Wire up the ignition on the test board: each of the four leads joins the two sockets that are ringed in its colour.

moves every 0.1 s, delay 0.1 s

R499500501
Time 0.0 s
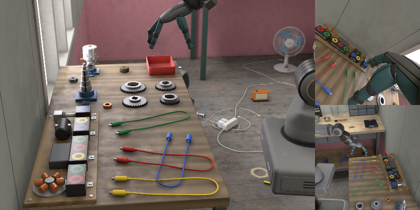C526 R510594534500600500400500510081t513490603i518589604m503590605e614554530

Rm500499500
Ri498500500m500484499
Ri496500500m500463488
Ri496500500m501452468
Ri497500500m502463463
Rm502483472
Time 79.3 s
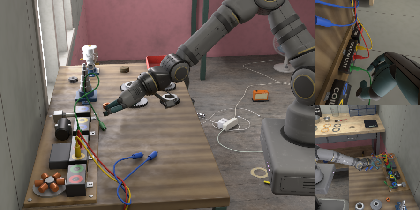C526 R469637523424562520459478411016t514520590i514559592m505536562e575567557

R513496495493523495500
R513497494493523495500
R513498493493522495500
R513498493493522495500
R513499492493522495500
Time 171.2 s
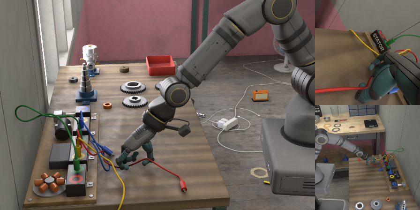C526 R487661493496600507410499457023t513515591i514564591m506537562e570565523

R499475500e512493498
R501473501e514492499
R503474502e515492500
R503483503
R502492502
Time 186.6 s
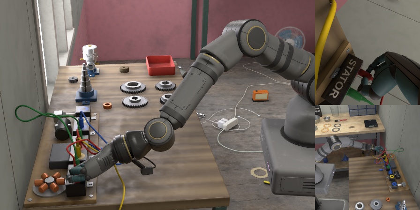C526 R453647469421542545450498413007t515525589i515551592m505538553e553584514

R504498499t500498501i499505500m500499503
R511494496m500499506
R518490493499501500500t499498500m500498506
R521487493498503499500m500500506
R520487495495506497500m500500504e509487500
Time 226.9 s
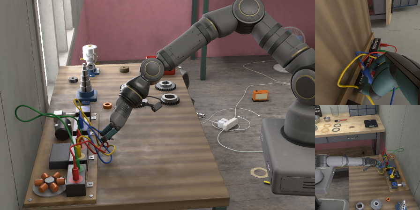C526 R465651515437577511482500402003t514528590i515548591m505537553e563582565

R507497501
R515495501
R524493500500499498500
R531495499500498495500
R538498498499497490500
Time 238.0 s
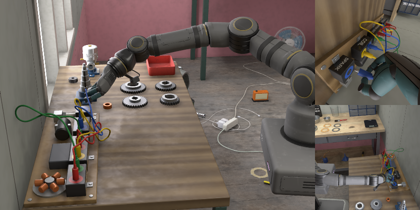C526 R448642558417554510492506400003t515527590i515548592m506537552e564602579

R499500502
hold
hold
R498501498
R496503496
R495505496
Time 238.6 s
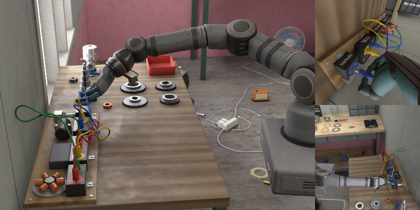C526 R446643560416554510492506401003t515527590i515548592m506537552e563603579

R495505496
R496505497
R496505498
R496504498
R495502497
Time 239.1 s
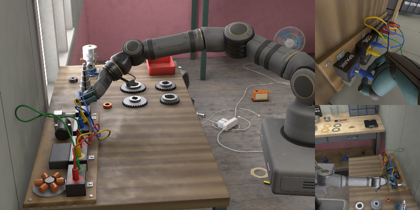C526 R444645559417554510492506401003t515527590i515548592m506537552e561605577

R494500496
R494500497
R497501499498500501500
R500502502497500502500
R503503505494500503500i501495497
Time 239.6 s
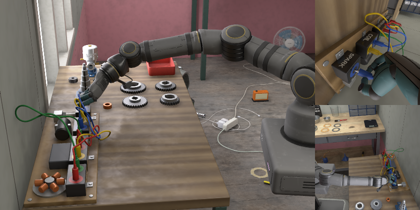C526 R442646557416554510492506400003t515527590i515547592m506537552e559606575

R504503505493500504500t502505498i501494497
R503503505494500503500t502506497i501493496
Rt502507497i502492496
Rt502508496i502491495
Rt502509496
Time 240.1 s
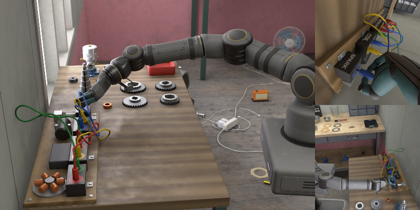C526 R443646559414551506492498400002t515528590i515547591m506538552e561610578

Ri501490494
Rt502511495i501489493m500500501
R501504502499500500500t503516492i502484489
R501507503t503516491i502484488
R501509503499500500500t504518490i503483488
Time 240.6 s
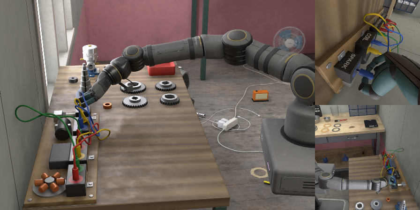C526 R443646558414551505492497400001t514529590i517547591m506538552e561611578

R501510503
hold
hold
hold
hold
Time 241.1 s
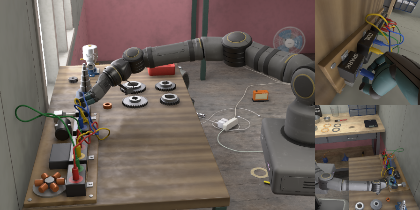C526 R442648559414550505492496400000t514530590i516546592m506538551e561612578

hold
hold
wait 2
R501506500501500502500
R501507500502500504500
R501507500502499504500
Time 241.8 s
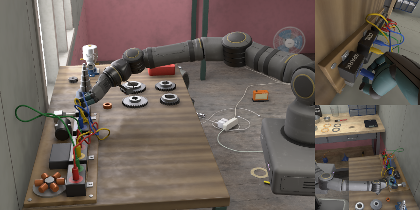C526 R442648559413549506491496400000t514530590i516546592m506538551e561612578

R501508501502499503500t503516490
R501509501
hold
hold
R500509501
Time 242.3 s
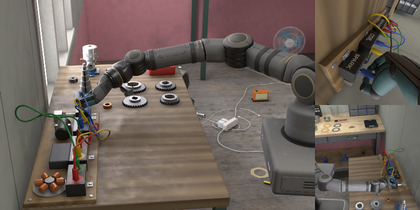C526 R443648559411545506492498400000t513530590i516546592m506538551e562613580

hold
hold
R500508501500500501500
R500507502499500501500
R500507502499500501500
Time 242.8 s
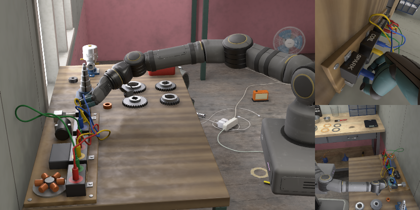C526 R442649559411545506492498400000t513530590i516546592m505539551e562614580

R500508502
hold
R500509502
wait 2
R501504501
R502500500
R502498500
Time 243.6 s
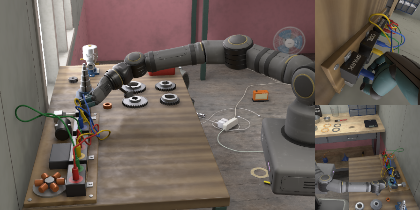C526 R442649559411545506492497400000t512530590i516546592m505539551e562615580

R502496500
hold
R503496500
hold
hold
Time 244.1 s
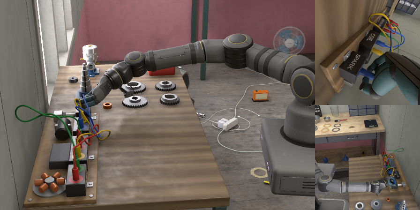C526 R442648559411545506492497400000t514530590i516546592m506538552e563614580

hold
hold
hold
R501499500500500500500
hold
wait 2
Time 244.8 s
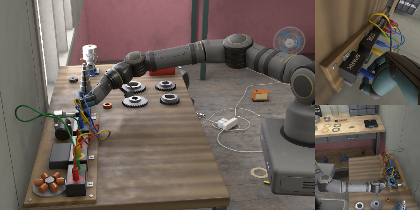C526 R442648559410544506492497400000t514530590i516545592m506538551e563614580

R501499500500500500500
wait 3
Rt502512493i503488492m500500501
Rt501504498i501496498
Rt500499500i500501500
Rt500499500
Rt500498499i500501499
Rt500498499i500502499
Rt500494501i499507499m500500502
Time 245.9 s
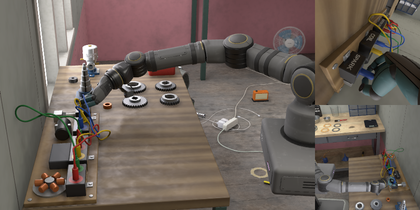C526 R442648559410544506492497400003t513527590i515548592m506538552e563614580

Rt501492501i499510499m500499503
Rt501494500m500499506
Rt501499500i500503500m499499509
R501499500
R509495501i500499500m499501508
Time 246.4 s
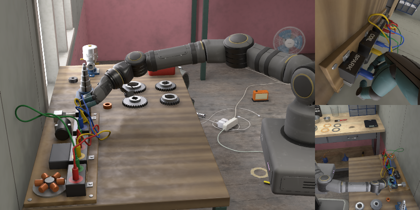C526 R443648559410544506492497400014t514521591i515557591m505537559e563614580

R518490502t500500499i500501500m500501507
R529484505m500500504
R537479508t499496500i499504500m500500499
R543474513t499491501i499508500m500500498
R547470515t499492500
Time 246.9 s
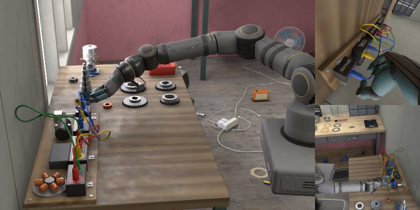C526 R451643560410544506492497400014t514521590i515558591m505537566e572609586

R547466517i499505500m500499498
R545465516
R538466514
R531469511
R522475508
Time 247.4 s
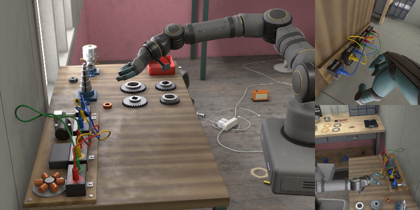C526 R473627567410544506492497400025t513513590i513566591m505536562e592598592

R515481505
R508489503
hold
hold
hold
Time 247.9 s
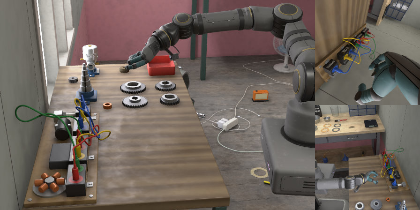C526 R478621569410544506492497400025t513513590i513566591m505536562e599594592

hold
hold
hold
hold
hold
